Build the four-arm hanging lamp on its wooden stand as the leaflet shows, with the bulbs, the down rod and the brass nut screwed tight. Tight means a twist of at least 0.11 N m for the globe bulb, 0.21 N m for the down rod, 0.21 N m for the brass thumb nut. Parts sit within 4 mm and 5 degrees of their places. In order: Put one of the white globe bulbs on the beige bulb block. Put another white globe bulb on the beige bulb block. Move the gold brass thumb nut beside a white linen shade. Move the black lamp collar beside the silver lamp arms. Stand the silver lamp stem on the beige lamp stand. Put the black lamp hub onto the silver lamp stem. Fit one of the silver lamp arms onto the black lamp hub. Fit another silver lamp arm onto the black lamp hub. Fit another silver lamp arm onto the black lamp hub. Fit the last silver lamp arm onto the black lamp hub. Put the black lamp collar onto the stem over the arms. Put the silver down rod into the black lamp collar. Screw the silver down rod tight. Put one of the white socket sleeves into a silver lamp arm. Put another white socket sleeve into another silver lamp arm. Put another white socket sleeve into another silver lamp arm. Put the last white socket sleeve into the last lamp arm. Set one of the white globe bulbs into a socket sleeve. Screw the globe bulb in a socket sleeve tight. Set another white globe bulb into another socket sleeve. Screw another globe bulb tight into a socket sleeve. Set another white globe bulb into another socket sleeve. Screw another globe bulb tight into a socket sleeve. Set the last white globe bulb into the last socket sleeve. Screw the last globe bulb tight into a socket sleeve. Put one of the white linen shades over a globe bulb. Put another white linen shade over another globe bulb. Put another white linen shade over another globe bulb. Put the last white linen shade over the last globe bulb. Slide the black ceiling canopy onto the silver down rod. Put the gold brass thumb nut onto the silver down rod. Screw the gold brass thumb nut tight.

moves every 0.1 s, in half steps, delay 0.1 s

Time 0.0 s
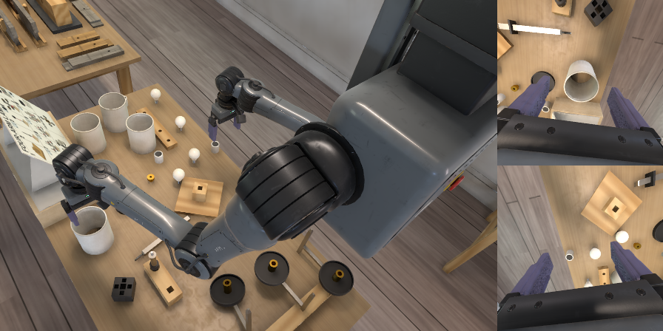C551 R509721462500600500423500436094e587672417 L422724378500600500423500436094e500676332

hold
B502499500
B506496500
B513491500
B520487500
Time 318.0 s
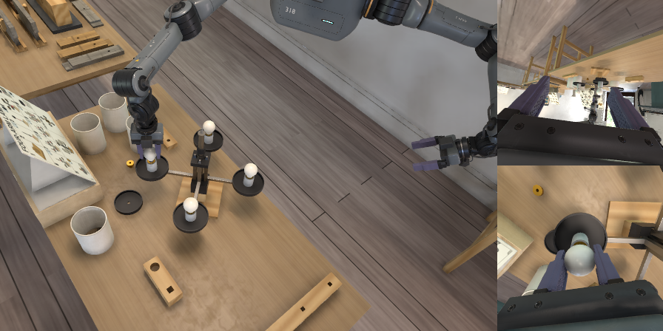C551 R449734441500600500600500490043e470650508 L670712446424562520474500403094e715631499

R498504500500612502500
R500504500500612502500
R500504500500614502500
R500504502500606500512
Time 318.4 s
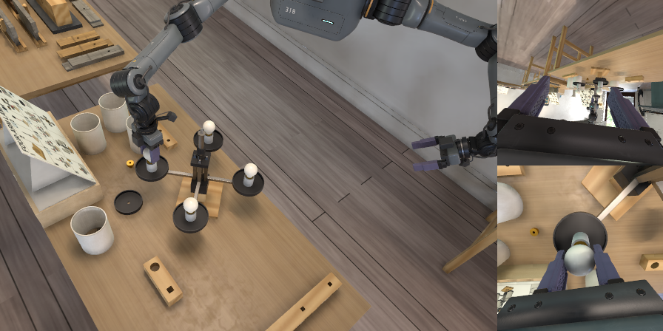C551 R448734441499600500557500418043e470651509 L670712446424562520474500403094e715631499

R500502500500564500500
R502502499500522502500
hold
hold
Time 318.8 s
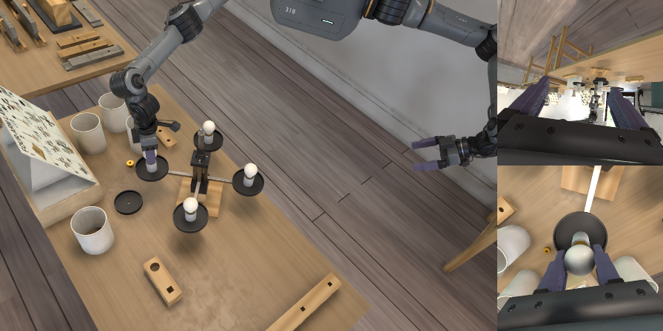C551 R449735441498600500531501405055e470652509 L670712446424562520474500403094e715631499

hold
R498498500
hold
hold
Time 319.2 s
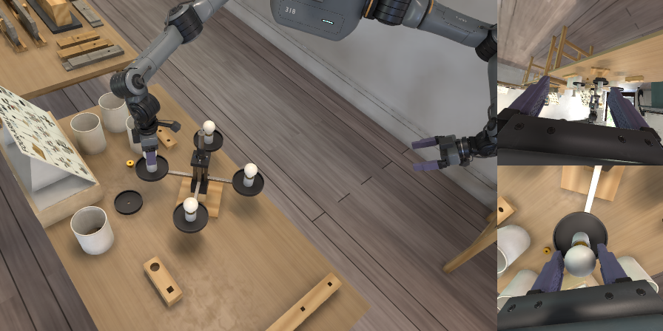C551 R449735441498600500531501405055e470652509 L670712446424562520474500403094e715631499

hold
R500500500500450500500
R500500500500402498500
R500500500502386499500
R500500500502386500500
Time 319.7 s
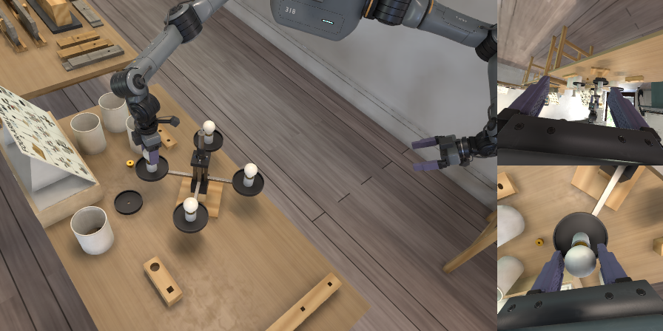C551 R448735441499600500571500430055e470651509 L670712446424562520474500403094e715631499

R500498498502386500500
R500500500502384500500
R500500500500384500500
R500500502502386500500
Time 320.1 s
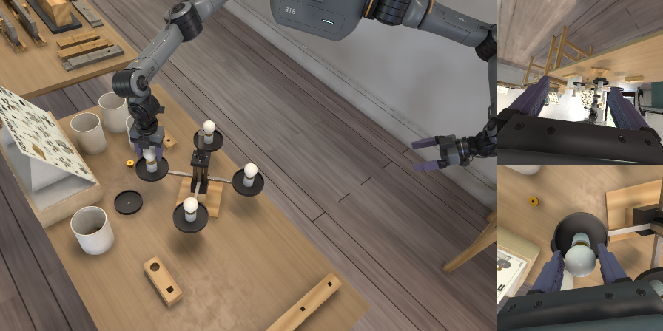C551 R449735441499600500599501510055e469650509 L670712446424562520474500403094e715631499

R500500500502386500500
R500500498502386499500
R500500500502386499500e499482498
R500498500500386500500
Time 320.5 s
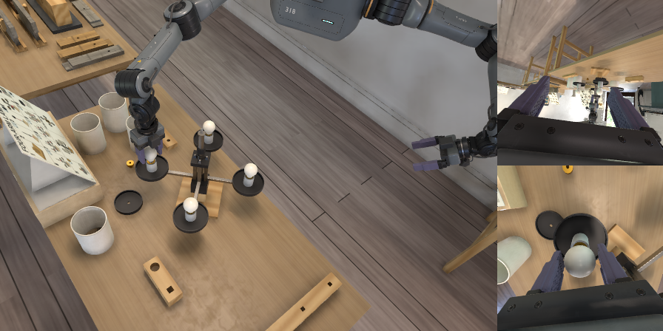C551 R449735441499600500556501583055e469647508 L670712446424562520474500403094e715631499

R500500502502386500500
R500500500502384500500
R500500498500384500500
R500500500500386500500
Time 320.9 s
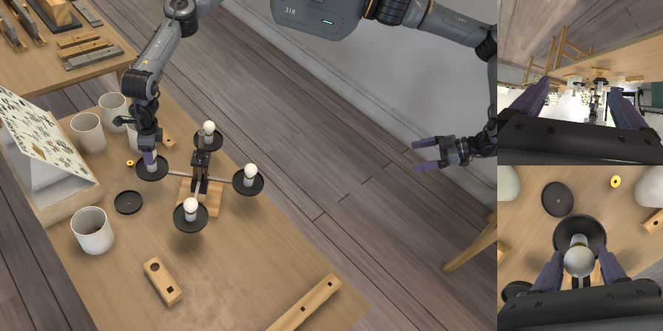C551 R449735441499600500471500596055e468645508 L670712446424562520474500403094e715631499

R500500502502386500500
R500500500502386500500
R500500498502386500500
R500500500502386500500
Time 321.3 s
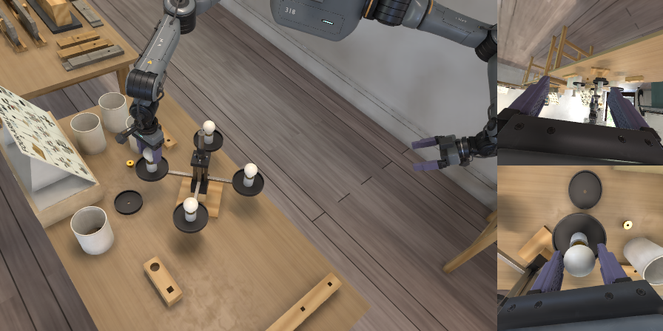C551 R449735441498600500408499540055e467642508 L670712446424562520474500403094e715631499

R499498498502384499500
R498500500502384499500
R500500498500386500500
R500500502500394500460
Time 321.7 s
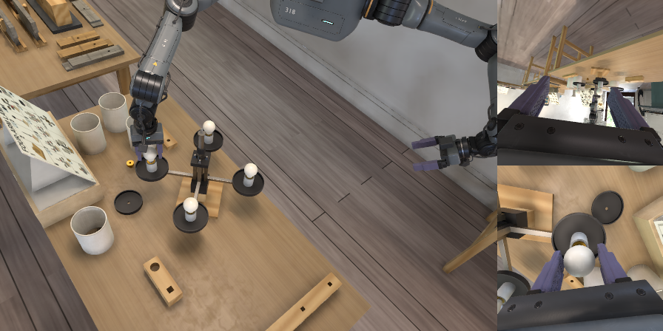C551 R449735441499600500411499454055e467638507 L670712446424562520474500403094e715631499

R500500502500434500460
R500500500500478500460
hold
R500500500500500500460
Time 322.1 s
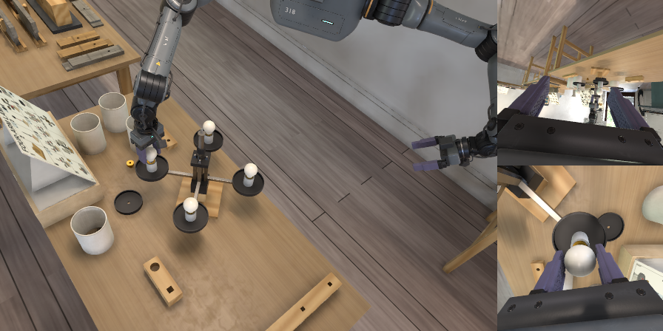C551 R449735441499600500436499423043e467636508 L670712446424562520474500403094e715631499

R500500500500500500490
R500500500500510500490
R500500500500550500490
R500500498500594500500
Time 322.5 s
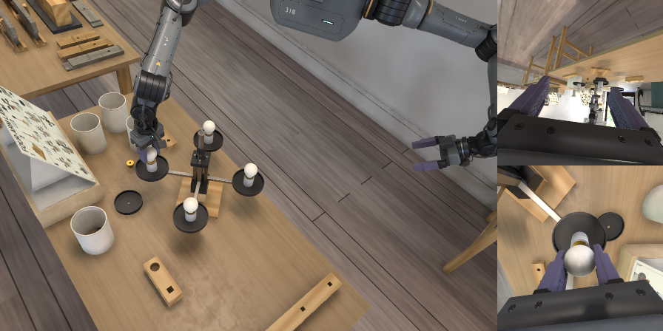C551 R449735441499600500430499428043e467637507 L670712446424562520474500403094e715631499

R500500498498614500500
R500498500498616500500
R500500500498618500500
R500500500498618501500
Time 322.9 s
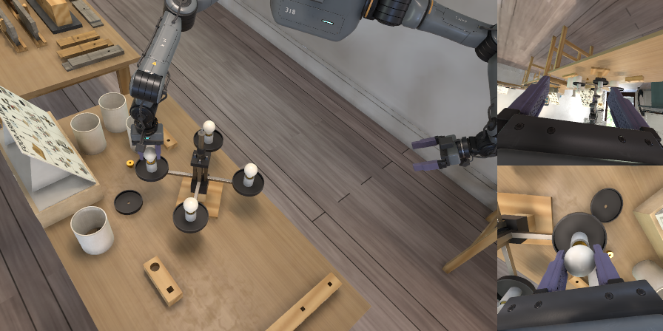C551 R449735441499600500400499505043e468642507 L670712446424562520474500403094e715631499

R500500500498616501500
R498502500498616500500
R498502500498618500500
R499500498498618500500
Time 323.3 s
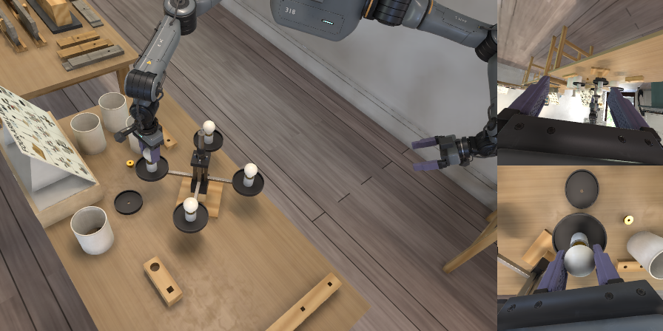C551 R449735441499600500442499581043e468645508 L670712446424562520474500403094e715631499

R498500500498616500500
R499500498498616501500
R499500498498618501500
R499500498496618501500
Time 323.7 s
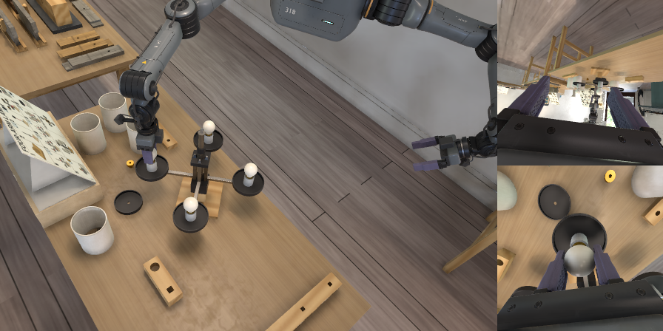C551 R449735441499600501527500596043e470647507 L670712446424562520474500403094e715631499

R499500498496618501500
R497500497496618501500
R497500495497616503500
R497500497497616503500
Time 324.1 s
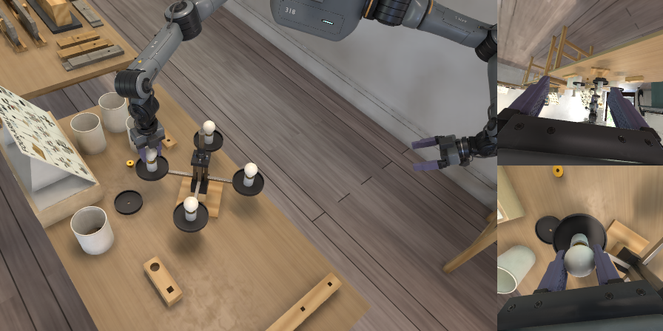C551 R449735441500600500592500539043e470649508 L670712446424562520474500403094e715631499

R497502497497618503500
R496504501499618504500
R498504500501616502500
R498502500501616502500
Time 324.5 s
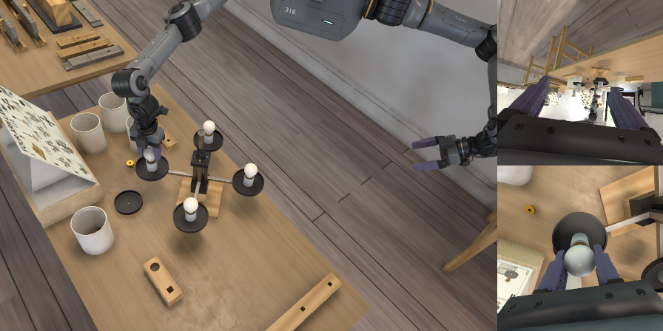C551 R449735441500600499588500452043e470651508 L670712446424562520474500403094e715631499

R500502502500618502500
R500502502500618502500
R500500502500616500500
R500500500500608500512
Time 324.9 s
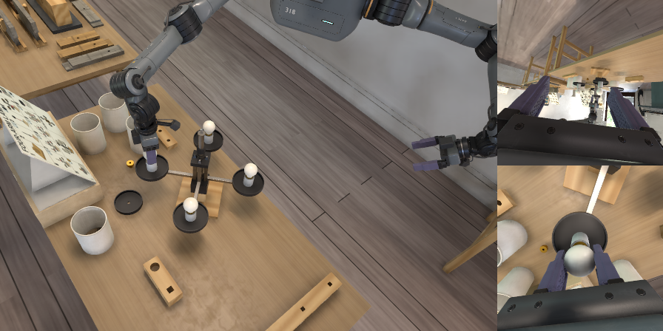C551 R448735441499600500518500402043e470653509 L670712446424562520474500403094e715631499

R500500500500568500500
R500500498500524500500
hold
hold
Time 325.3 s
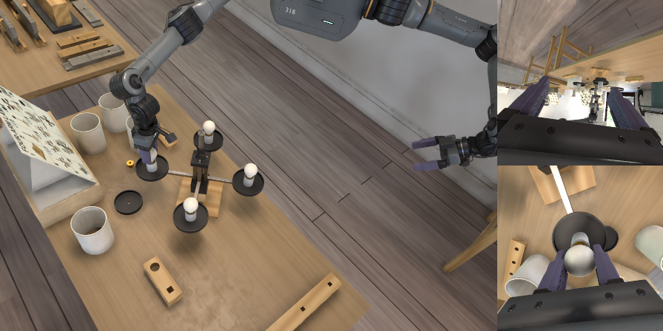C551 R448736441499600500476500403053e471653509 L670712446424562520474500403094e715631499

hold
hold
hold
R500500500500452500500
R500500500500402500500
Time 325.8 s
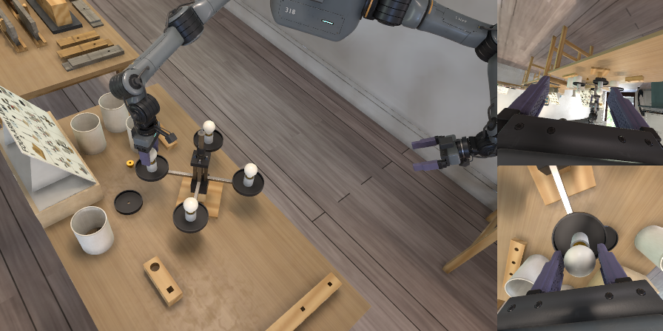C551 R449736441499600500491500400055e471653509 L670712446424562520474500403094e715631499

R500500502502384500500
R502498500502384500500
R502498499502384499500e503484495
R500500500502384499500
